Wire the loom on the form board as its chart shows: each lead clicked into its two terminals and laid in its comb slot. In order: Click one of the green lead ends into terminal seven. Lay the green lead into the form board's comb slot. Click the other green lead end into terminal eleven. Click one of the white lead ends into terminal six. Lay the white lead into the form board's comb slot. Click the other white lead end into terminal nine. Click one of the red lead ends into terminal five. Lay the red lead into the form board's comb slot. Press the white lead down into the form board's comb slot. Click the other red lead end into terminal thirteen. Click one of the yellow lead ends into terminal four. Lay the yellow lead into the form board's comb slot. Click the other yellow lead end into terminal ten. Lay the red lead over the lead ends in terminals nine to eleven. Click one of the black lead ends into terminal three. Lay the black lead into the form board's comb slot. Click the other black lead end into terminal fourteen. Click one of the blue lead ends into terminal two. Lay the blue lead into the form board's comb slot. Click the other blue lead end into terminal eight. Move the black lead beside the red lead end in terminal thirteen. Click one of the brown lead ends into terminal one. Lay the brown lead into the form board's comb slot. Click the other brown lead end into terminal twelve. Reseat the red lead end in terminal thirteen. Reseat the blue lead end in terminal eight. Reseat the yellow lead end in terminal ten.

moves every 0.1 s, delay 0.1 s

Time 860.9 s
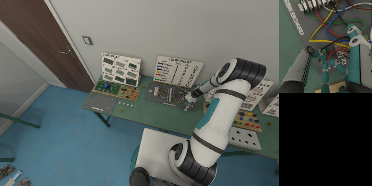C557 R619713367493599515600506507002t500492631i589471645m506507632r494508632l400468640e598564311

R499508499
R499506500
R498506499
hold
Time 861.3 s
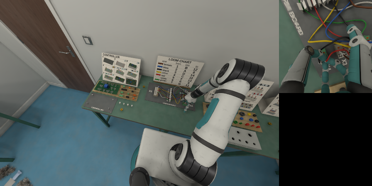C557 R619714367493599515600506507002t500492631i589471645m506507632r494508632l400468640e598565312

hold
hold
R499506499
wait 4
R499504499
R499503499
R499501499
R500498499
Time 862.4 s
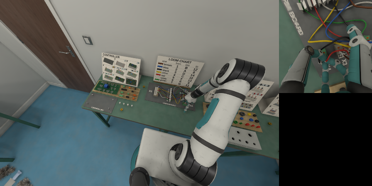C557 R619714366493599515600506507002t500492631i589471645m506507632r494508632l400468640e598565311

R500497499
R500496499t500513489i499500501m491489490r508489489
Rt500514488m491488489r509488488
R500496499m491488488
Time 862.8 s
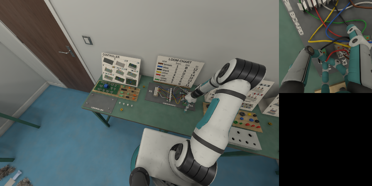C557 R619713366492599515600507507002t500492632i589471645m506507633r494508633l400468640e598564310

hold
Rt500514487
hold
hold
R500496499
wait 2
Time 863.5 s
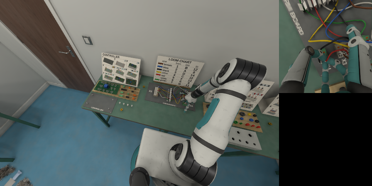C557 R619713366492599515600507507002t500492632i589471646m506507633r494508633l400468640e598564310

hold
R500499499
R500501499
R500503499
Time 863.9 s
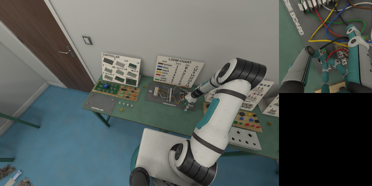C557 R619713366493599515600506507002t500492632i589471646m506507632r494508633l400468640e598564310

R500505499
R499507499
R499507499
R499507499
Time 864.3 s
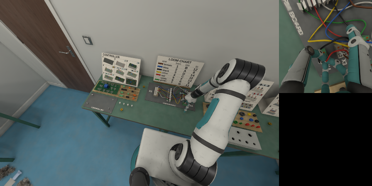C557 R619714367493599515600506507002t500492631i589471646m506507632r494508632l400468640e598565311

R499508499
hold
hold
R500507498
hold
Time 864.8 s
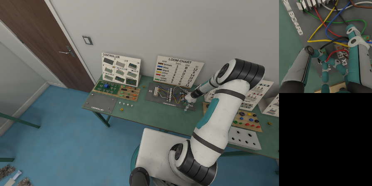C557 R619714367493599515600506507002t500492631i589471646m506507632r494507632l400468640e598565312

R499507498
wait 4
R499505499
R499503499
R500501499
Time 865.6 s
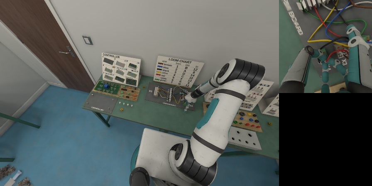C557 R619714367493599515600506507002t500492631i589471646m506507632r494507632l400468640e598565311

R500500499
R500499499
hold
hold
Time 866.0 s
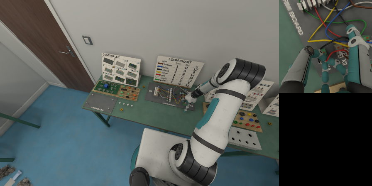C557 R619714366492599515600507507002t500492632i589471646m505507632r494507632l400468640e598565311

Ri501500499
Rt500510491i507498496m494492492r507492491l497499497
Rt500500498i516495490m499500498r501499497l491497493
Rt500493501i517495489m503505501r497505500l492497494
Rt500492502i516495489m504506501r496506501l491497493
Rt500492502i511497491m504506501r497506501l494498495
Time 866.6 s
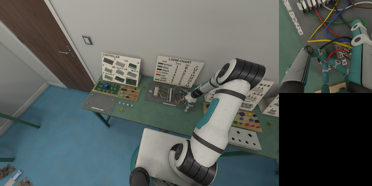C557 R619714366492599515600507507008t500488631i604466636m507509632r493510632l393465634e598565311

Rm502503500r499502500
Rt500496501m501501500l497499497
Rt500497501i504499496
Ri504498496
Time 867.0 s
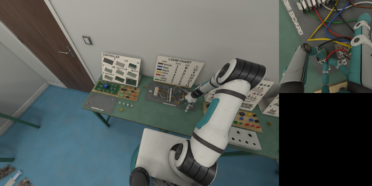C557 R619714366492599515600507507017t500483632i609465632m510513632r491513632l388463630e598565311

hold
hold
R499500499t500502501m498498500r502497500
R498500498t500504500i502500498m497496500r503496500
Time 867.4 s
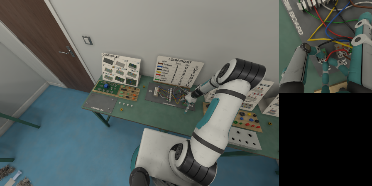C557 R619714366492599515600507507014t500484632i611464631m509513632r492512632l387463629e598565311

Rt500504500
Rt500504500m497496500r503496500
Rt500504501m497496500r503496500
Rt500504501m497496500r503496500
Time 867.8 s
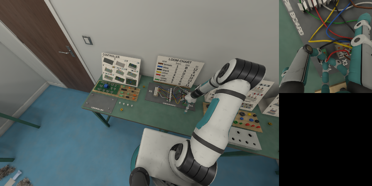C557 R619714366492599515600507507005t500490633i610465632m507509634r494508633l387463629e598565311

Rt500504500m499500499r501500499
Rt500506496i502499498m496495495r505495495l502501502
Rt500511490i499500501m492490490r508490490l506502505
Rt500515486i496501503m489486487r511486487
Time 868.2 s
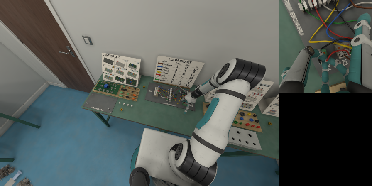C557 R619714366492599515600507507002t500492632i609465633m507508633r494507633l391464632e598565311

Ri494502505l506502505
Ri494502505l506502505
Ri494502505l506502505
Rl506502504
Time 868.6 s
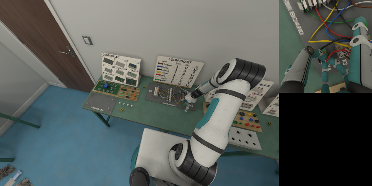C557 R619714366493599515600506507001t500492632i603467638m506507633r494507633l397466637e598565311

Rl506502504
R499498500l506502504
Rl507502504
R499497500
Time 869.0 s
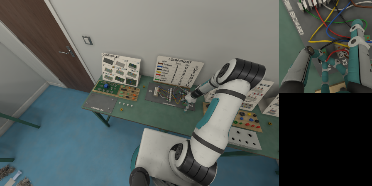C557 R619714366493599515600506507001t500492632i600468640m506507633r494507633l405469643e598564311

R500496500
Rm490487487r511487486l503501501
hold
Rl503501501
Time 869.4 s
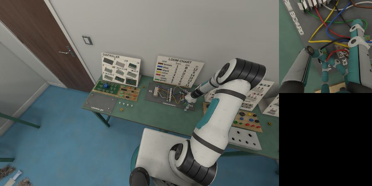C557 R619714366492599515600507507001t500492632i600468640m506507633r494507634l410471645e598564310

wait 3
R500497499
R500497500
hold
R499497500
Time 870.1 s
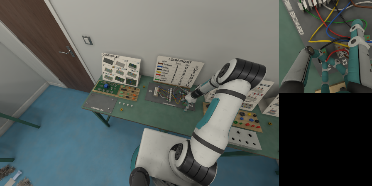C557 R619714366492599515600507507001t500492632i600468640m506507633r494507634l411471645e598564310

R499497499
hold
R500497498
hold
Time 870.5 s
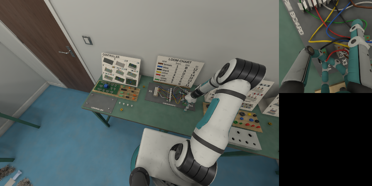C557 R619714366493599515600506507001t500492632i600468640m506507633r494507634l411471645e598564310

R500497499
hold
hold
hold
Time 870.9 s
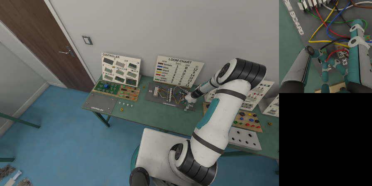C557 R619714366492599515600507507001t500492632i600468640m506507633r494507634l411471645e598564310

R499499500
R499502500
R500504499
R499505499
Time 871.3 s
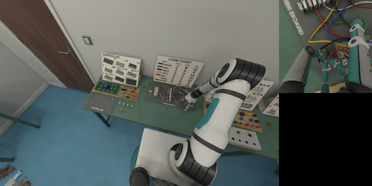C557 R619714366493599515600506507001t500492632i600468640m506507633r494506633l411471645e598565311

R499503499
R499501499
R499500499
R499499499
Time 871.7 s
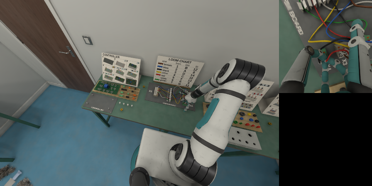C557 R619714366493599515600506507001t500492632i600468640m506507633r494506633l411471645e598565311

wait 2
Rt500513488i501500499m491489488r510489487l498500499
Rt500505494i505498496m496496494r504496493l490497495
Rt500495499i510497492m502504498r498504498l482494490
Rt500491501i511496491m504507500r496507500l484495489
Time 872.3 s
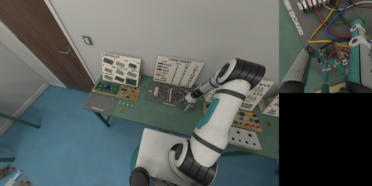C557 R619714366492599515600507507004t500490631i605466636m506508632r494508632l401468640e598565311

Rt500491502m505507501r496507501l488496491
Rt500493502i504498496r497505501l492497493
Rt500495501m501501500r499502500
Rt500496501i501500499
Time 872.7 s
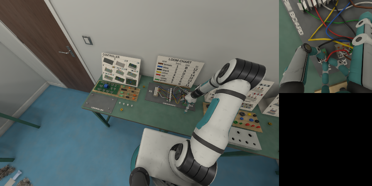C557 R619714366492599515600507507019t500483632i612463630m510514633r490514633l389464631e598565311

Ri502500498
hold
R500498499i503499497
R500495499t500499502
R499492499
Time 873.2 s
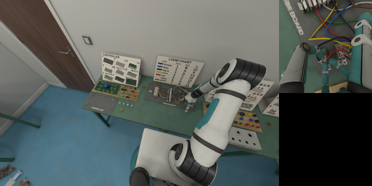C557 R619713366492599515600507507020t500481633i611464631m510514632r490514633l388463629e598564310

R499489499t500500501
R501486499t500501500
R502484499t500502499
R503483499t500502499
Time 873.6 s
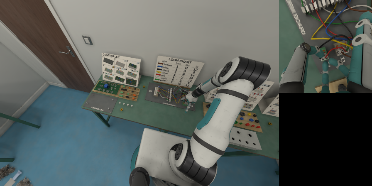C557 R619708366492599515600507507019t500482633i612464630m510514632r490514633l388463629e597560308

R503480500
R503484499
R501491499
R500498499
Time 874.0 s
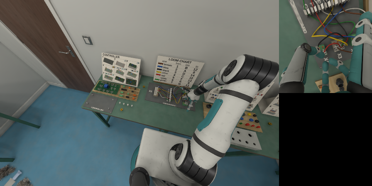C557 R620702366492599515600507507018t500483633i612464630m510514632r490514633l388463629e596557305

hold
hold
R500487499498498499500
R500475500496496499500
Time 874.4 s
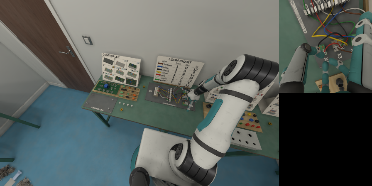C557 R620700366493599514599506508018t500483633i612464630m510514632r490514633l388463629e595556305

R496471504495494498500
R491475508494492497500
R484484516495489497500
R478492522497487498500
